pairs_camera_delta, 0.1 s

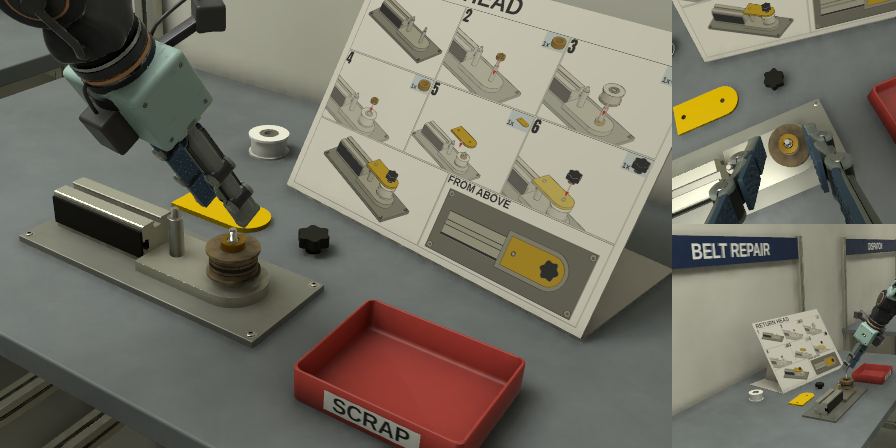R -108 -28 821, 33 54 78, 74 36 -56, 42. Camera 504, 5 -87 -49

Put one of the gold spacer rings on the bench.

position x=+2 y=+12 z=+11
